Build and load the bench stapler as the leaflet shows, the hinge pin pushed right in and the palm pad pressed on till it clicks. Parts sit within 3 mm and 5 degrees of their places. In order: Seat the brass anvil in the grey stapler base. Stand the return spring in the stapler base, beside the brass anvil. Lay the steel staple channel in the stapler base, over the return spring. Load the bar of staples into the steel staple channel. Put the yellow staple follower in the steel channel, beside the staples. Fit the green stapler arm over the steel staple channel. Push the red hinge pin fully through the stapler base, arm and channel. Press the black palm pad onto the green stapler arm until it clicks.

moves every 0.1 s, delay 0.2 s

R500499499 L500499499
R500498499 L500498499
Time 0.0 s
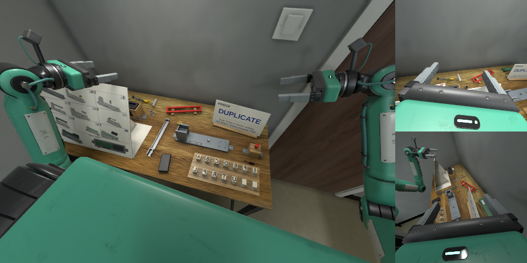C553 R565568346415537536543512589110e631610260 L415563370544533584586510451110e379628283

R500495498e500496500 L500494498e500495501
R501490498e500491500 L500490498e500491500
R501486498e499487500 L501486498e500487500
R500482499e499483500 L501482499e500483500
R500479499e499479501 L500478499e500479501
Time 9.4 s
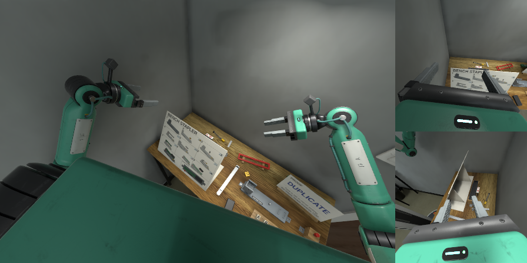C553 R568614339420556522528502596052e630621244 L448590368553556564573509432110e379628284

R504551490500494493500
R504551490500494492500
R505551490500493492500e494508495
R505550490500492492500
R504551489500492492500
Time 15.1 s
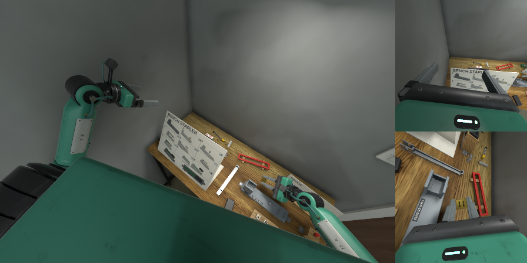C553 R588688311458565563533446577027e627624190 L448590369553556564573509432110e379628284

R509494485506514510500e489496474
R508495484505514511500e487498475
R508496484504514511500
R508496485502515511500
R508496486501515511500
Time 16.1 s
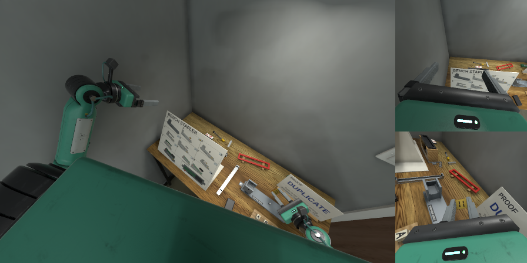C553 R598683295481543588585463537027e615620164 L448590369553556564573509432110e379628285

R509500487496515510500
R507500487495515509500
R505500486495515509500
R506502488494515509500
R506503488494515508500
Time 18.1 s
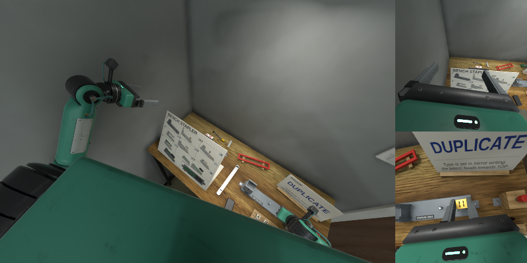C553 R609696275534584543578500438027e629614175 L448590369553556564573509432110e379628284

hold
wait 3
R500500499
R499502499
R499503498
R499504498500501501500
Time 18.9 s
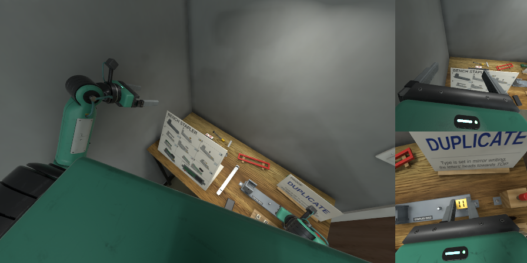C553 R609698275535584542578500437027e628615176 L448590369553556564573509432110e379628284

R499505498
R499505499
R499504499499501500500
R499504499
R499504499
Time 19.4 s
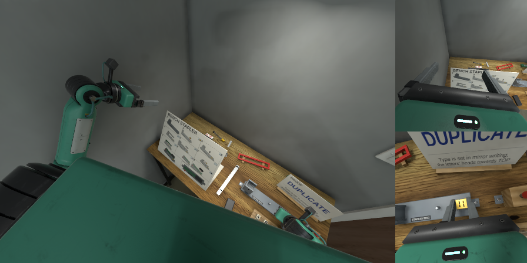C553 R609700275534584542577500436027e627616176 L448590369553556564573509432110e379628284

R500503499
R500503499
R500502499
R500501499
R500502499
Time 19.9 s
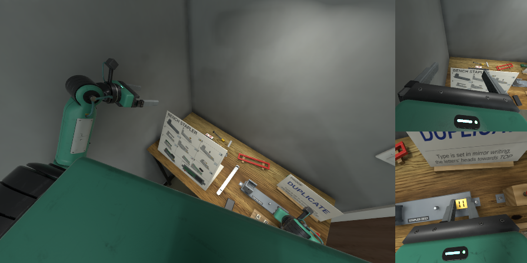C553 R608703275535585541577500436027e626618176 L448590369553556564573509432110e379628284

R500499499
hold
hold
hold
hold
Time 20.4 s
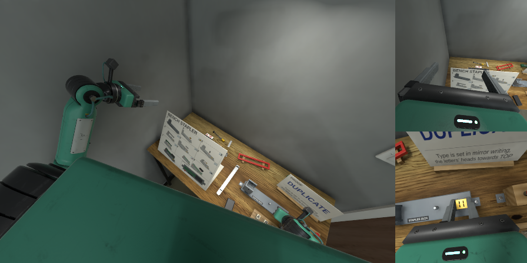C553 R608703275535584541577500436027e626618176 L448590369553556564573509432110e379628284

hold
R499500499500500500513
hold
hold
R500499500
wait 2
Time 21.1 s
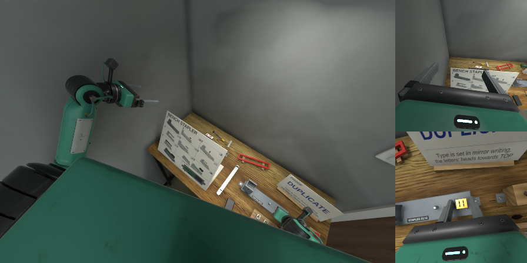C553 R608703275535585541577500436040e626618176 L448590369553556564573509432110e379628284

hold
R499495500501500500494
R498489502501499500500
R495482508500497500500
R491476516500496499500
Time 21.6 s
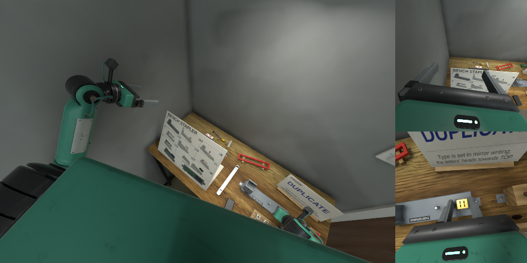C553 R608701275534584542577500436034e627617176 L448590369553556564573509432110e379628284

R484475527501494498500
R479478535501492499500
R476484540501491499500
R475489543501491499500
R475493543501491499500
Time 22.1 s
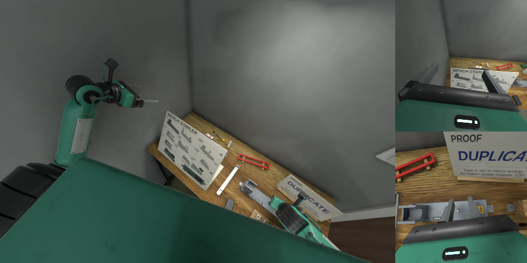C553 R601690289531583546583499445034e627621183 L448590369553556564573509432110e379628284

R475495540501490499500e486522533
R474497538501490499500
R472498538501489499500
R470500539501488500500
R468502539501488500500
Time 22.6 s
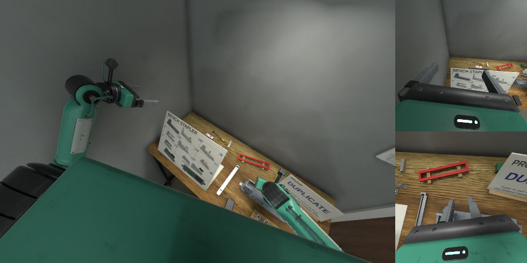C553 R585687314523582553593497463034e619635205 L448590369553556564573509432110e379628284

R466503538501487500500
R465504537501486501500e484509535
R465505537502486501500
R464505537502486501500
R464506536502485501500
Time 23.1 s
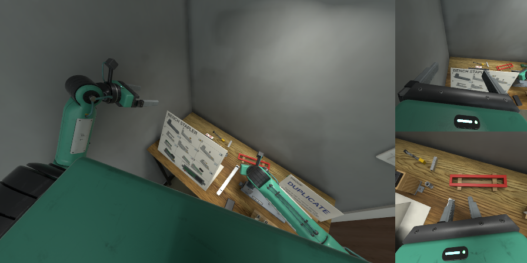C553 R566690335509581558599498487034e611640225 L448590368553556564573509432110e379628284

R465507535502485501500
R469507530501486501500e487499532
R473507526501487501500
R482505517501491501500
R491502509501495501500
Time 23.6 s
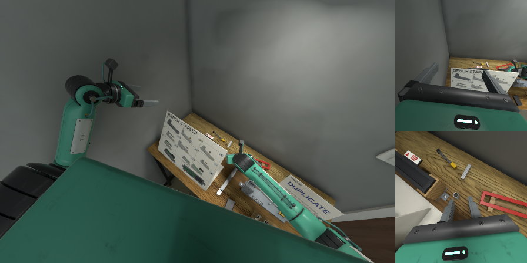C553 R549694352493580560599499512034e606641241 L448590368553556564573509432110e379628284

R496501502
hold
hold
R501499499
hold
hold
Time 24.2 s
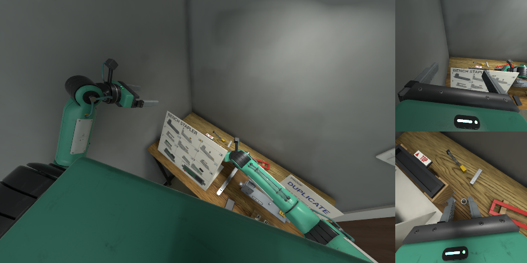C553 R545695356489579560598500518034e603640247 L448590368553556564573509432110e379628284

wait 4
R501500498
hold
hold
hold
R502501501
R502505503
R502509504
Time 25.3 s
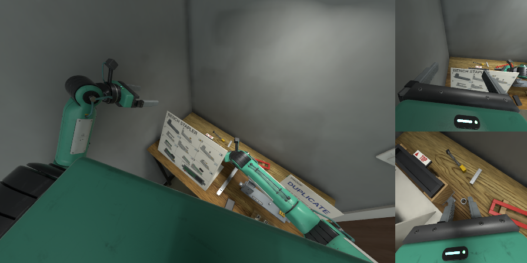C553 R546696357489579560598500518034e603640247 L448590368553556564573509432110e379628284

R502512504
R501513502
R500512500
R500509499
R501506498
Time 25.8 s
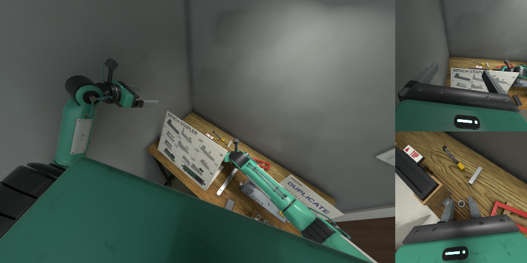C553 R546702359489579560598500518034e602640248 L448590368553556564573509432110e379628284

R501502498
hold
R501500499
hold
R500499499500500500466
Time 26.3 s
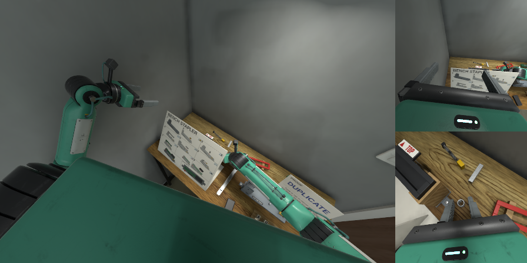C553 R546704358489579561598500518034e601640248 L448590368553556564573509432110e379628284

hold
hold
hold
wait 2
R501495498
R503490497
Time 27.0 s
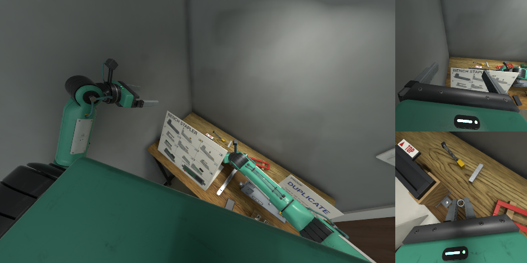C553 R546704359489579560598500518016e601640248 L448590368553556564573509432110e379628284

R508482492501501500500e508499492
R513476485501502500500e514498486
R521474476500503499500e522495479
R529474469500503499500e528492473
R533480463500504500500e530491466
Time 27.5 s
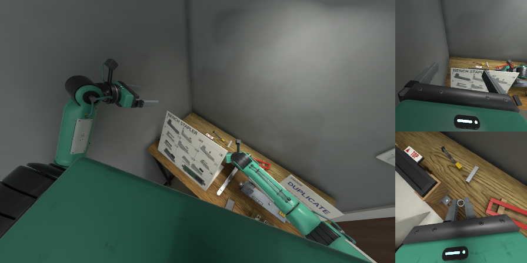C553 R550696354490579561599500516016e608639242 L448590368553556564573509432110e379628283

R536486461500505500500e529489462
R537490458500505500500e528486459
R536491457500505500500e526484459
R533493455500506500500
R531493455500506500500
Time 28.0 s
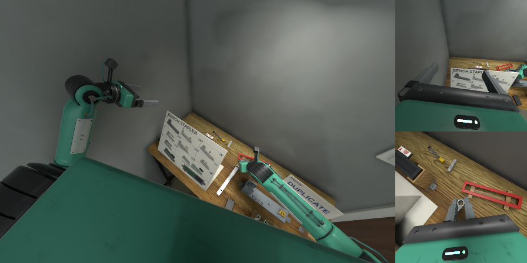C553 R567687336495579561600499509016e621634225 L448590368553556564573509432110e379628284

R528494456500506500500
R525496456500506500500
R523498454500506500500
R521500453500507500500
R520506454500507500500e506478462
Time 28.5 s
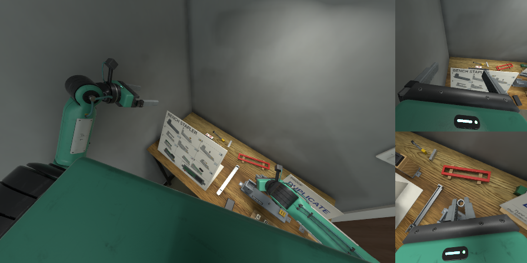C553 R584684310503579561600499497016e634619198 L448590369553556564573509432110e379628284

R519513457500507501500
R515519466500506501500
R510522476500505500500
R505517488
R502510495
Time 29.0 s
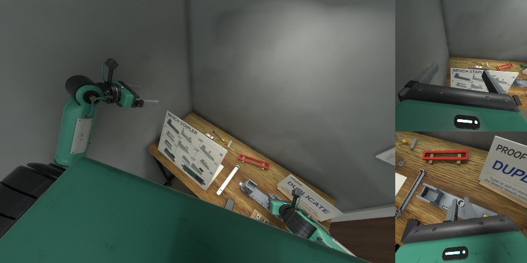C553 R594690288509579561599501485016e635611183 L448590369553556564573509432110e379628285

R500505498499501500500
hold
R500499499500500500500
R500499499
hold
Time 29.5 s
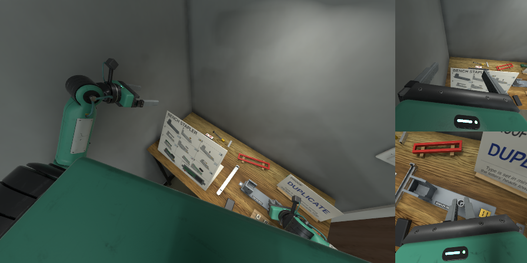C553 R595695286511580560598500482016e634612182 L448590369553556564573509432110e379628284

hold
hold
hold
R499499500
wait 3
R499500499
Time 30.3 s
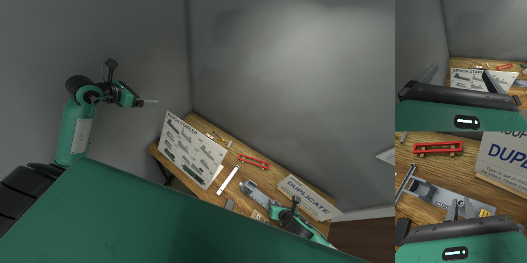C553 R595695286510579560598500483016e634612182 L448590369553556564573509432110e379628284

R499502498
R499503498
R499503498
R499504498
R499505499
R500505499
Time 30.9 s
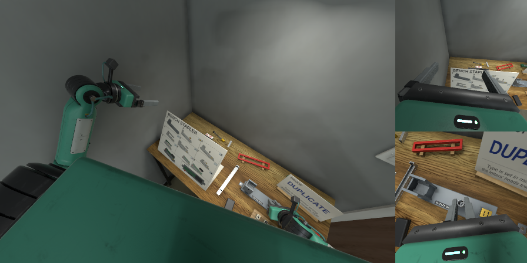C553 R594696286510579560598500483016e633613182 L448590369553556564573509432110e379628284

R500504499
R499504499
R500504500
R500504500
R499503500
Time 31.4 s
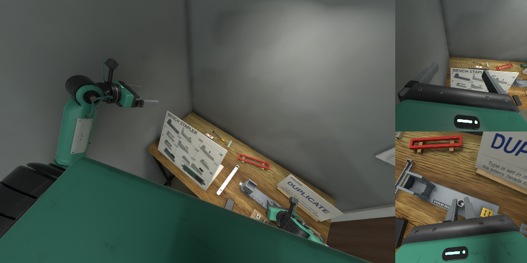C553 R594699286511579560598500482016e632614182 L448590369553556564573509432110e379628284

R499502499
R499502499
R499502499
R499503499
R500499499
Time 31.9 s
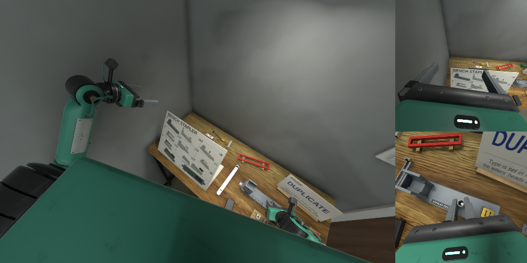C553 R595701286511579560598500482016e632615182 L448590369553556564573509432110e379628285

hold
hold
hold
hold
hold
R499500500500500500513
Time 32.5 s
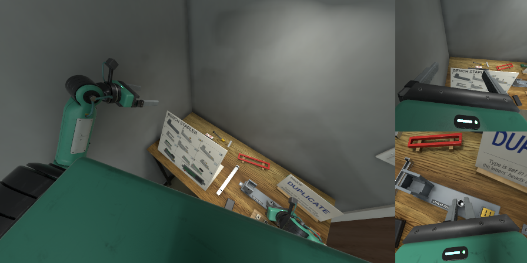C553 R595700286510579560598500483016e632615182 L448590369553556564573509432110e379628284

hold
hold
R500499499
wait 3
R500495499501500500515
R500490499501499500500
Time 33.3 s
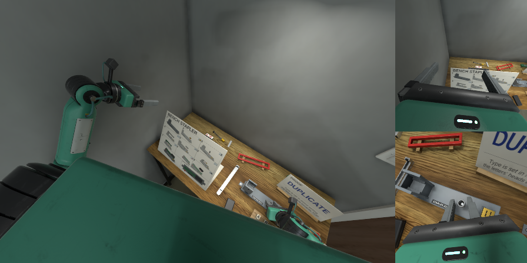C553 R594700286510579560598500483029e632615182 L448590369553556564573509432110e379628284

R499486499501497500500
R499484500502494500500
R497487501505490500500
R497491501506486500500
R496493500507484500500
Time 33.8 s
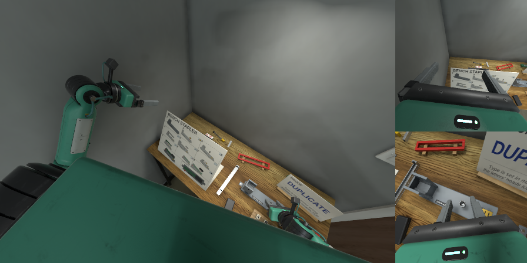C553 R594695286507578562599501487044e635611182 L448590369553556564573509432110e379628284

R496494501508483500500
R495496500508483500500
R495495500508483501500
R496495500507482501500
R496495500507482500500
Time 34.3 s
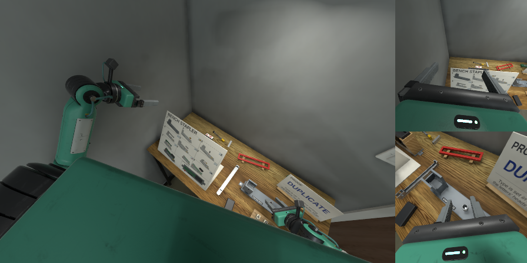C553 R592691287485568572598500520044e640602181 L448590369553556564573509432110e379628284

R496494500508483499500
R494493499508483499500
R494492500507483498500
R494492500507483497500
R494491500507483496500
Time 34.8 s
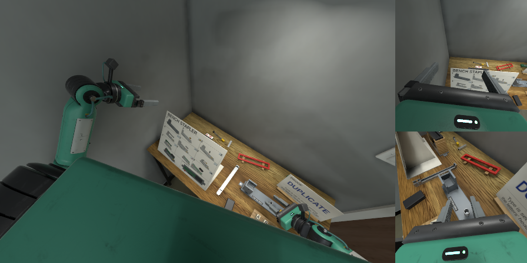C553 R589688287461558572586495551044e643599182 L448590369553556564573509432110e379628284

R494490500507483496500
R493490500506483496500
R491490500506483495500
R490490501506483494500
R489490502505483494500e509493519
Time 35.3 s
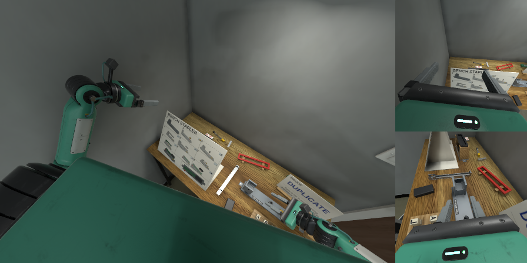C553 R586684288445553564567483572044e645596186 L448590369553556564573509432110e379628284

R488491502505483494500e509493521
R486492503505483493500e507496520
R485494504504483492500
R483495505503483492500
R482497506503484492500
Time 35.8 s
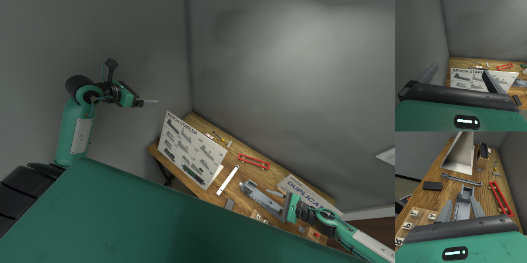C553 R580679289433555550538468587044e650593195 L448590369553556564573509432110e379628284

R481499507502484492500
R480501508501483492500
R480502509501483491500
R480503510500484490500
R480504511499484490500
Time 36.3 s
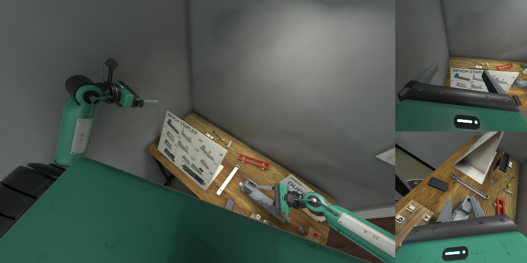C553 R570679293429563530503460592044e651596208 L448590369553556564573509432110e379628284

R479505511498484491500
R478506512497484491500
R477507513496484491500
R477508514495484491500
R478510515494485491500
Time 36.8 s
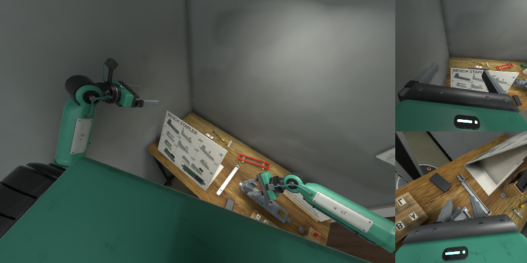C553 R558682300436577504465466587044e645605232 L448590369553556564573509432110e379628284

R479512514493485491500
R480515514492485492500
R482518513491485493500
R483520511491486493500
R486520510492488494500
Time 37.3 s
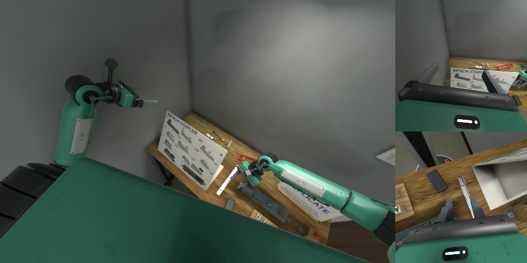C553 R548688307450584480439483578044e634611253 L448590368553556564573509432110e379628284

R491515506494492496500
R495510503496495497500
R498505500
R500501499500499500500
hold
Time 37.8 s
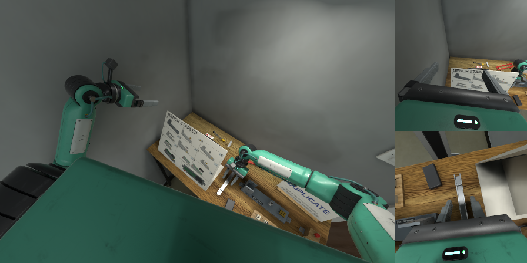C553 R541698312465584459424500565044e618616271 L448590368553556564573509432110e379628283

R500499499500500500500
hold
hold
hold
hold
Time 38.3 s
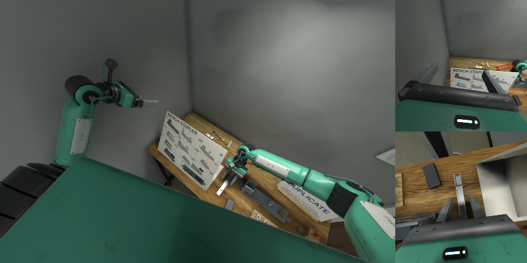C553 R541698312465584459424500565044e618616271 L448590368553556564573509432110e379628284

hold
hold
R502500499
hold
R501499498
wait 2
R499502498
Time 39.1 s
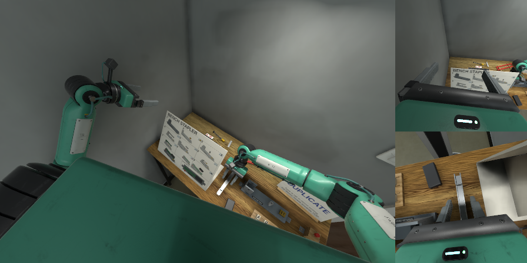C553 R541698312465584459424500565044e618616271 L448590368553556564573509432110e379628284

R499505496
R499509495
R499512495
R499513497
R500512498
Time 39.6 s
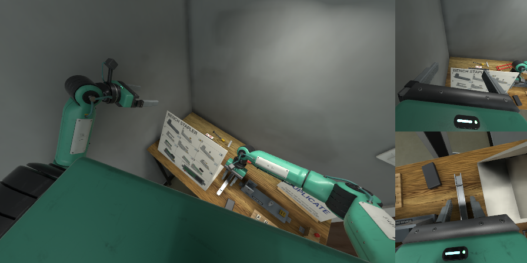C553 R540701311465584459424500565044e617617270 L448590368553556564573509432110e379628284

R500509499
R501506499
hold
hold
hold
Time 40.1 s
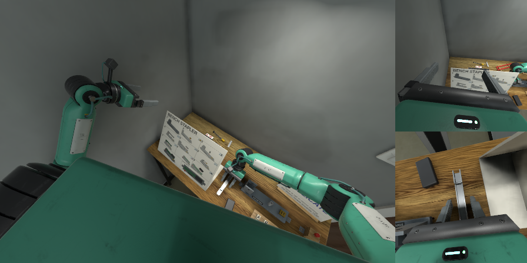C553 R540706311465584459424500565044e615619270 L448590368553556564573509432110e379628284

R500500499500500500460
R500500499500500500460
R500499499500500500461
hold
hold
hold
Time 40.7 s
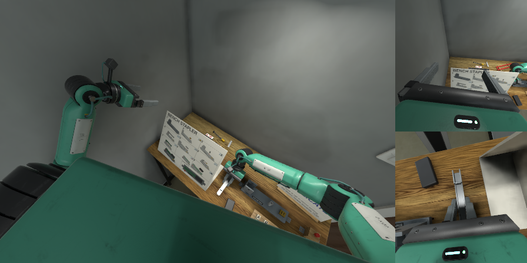C553 R540707311465584458424500565020e614619270 L448590368553556564573509432110e379628284

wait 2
R501496499500501500500
R501491499500502500500
R501485499500505500500
R501479499500509500500
R503474498500513500500
R505472498500516500500
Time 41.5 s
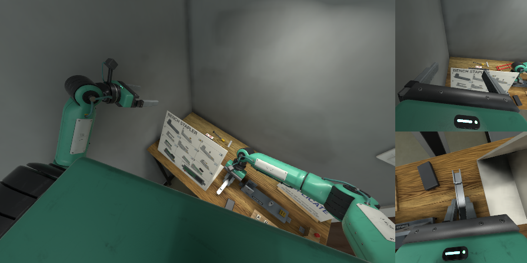C553 R540702311463584460428500569020e617618269 L448590368553556564573509432110e379628283

R509474497500518500500
R511476496501518501500
R514477494500518501500
R517479493500519501500e524487475
R520482492500519500500e524485473
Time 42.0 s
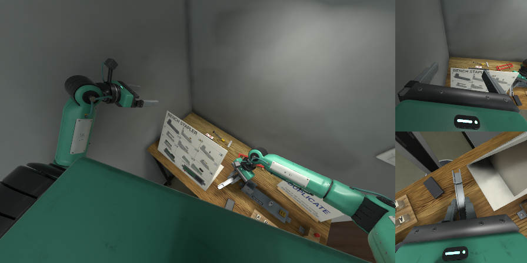C553 R545687309451584476456500590020e631612257 L448590368553556564573509432110e379628284

R521484491500518500500
R523485490500518500500
R524486490500518500500
R524488489500518500500
R525490489500518500500
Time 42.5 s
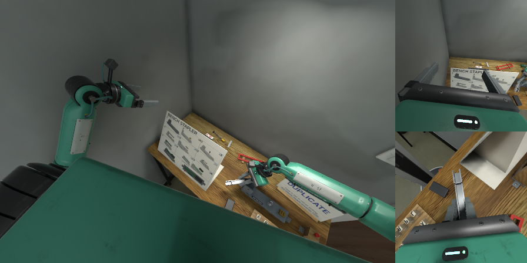C553 R557679305446584495490500600020e644604240 L448590368553556564573509432110e379628284

R525492488500518501500
R526495487500518501500
R526498486500518500500
R526502486500518500500
R524507486500518500500
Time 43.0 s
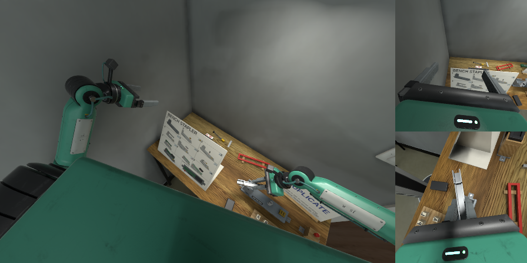C553 R571676299447584513525501597020e651595222 L448590368553556564573509432110e379628284

R522512488500518500500
R519518490500518500500
R515522492500517500500
R510523494500514500500
R506521496500510499500
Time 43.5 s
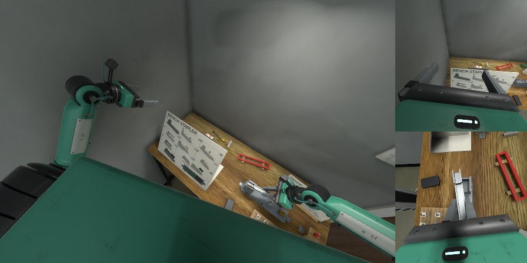C553 R582683294453584529553501585020e653592211 L448590369553556564573509432110e379628284

R502514498500506499500
R501508500
R500503499
hold
R500499499
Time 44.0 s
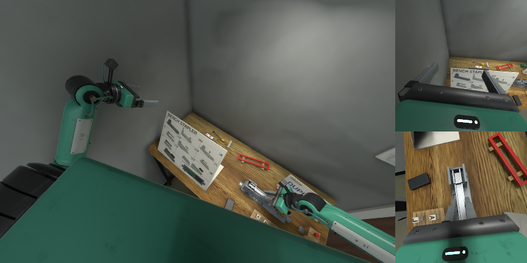C553 R584692293458584535564500577020e651596209 L448590369553556564573509432110e379628284

hold
hold
R499499499
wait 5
R499499500
hold
hold
hold
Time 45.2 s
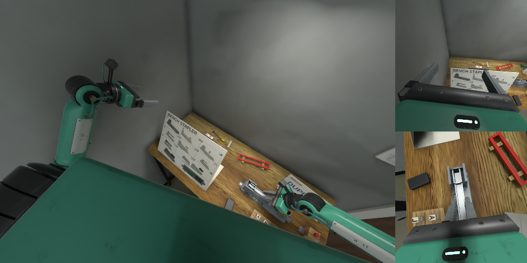C553 R584692293458584535564501577020e651596209 L448590369553556564573509432110e379628284

R499499499
R498500500
R497501500e500501505
R497502501499501499500
R498502502
R497503501500500499500
R498503500
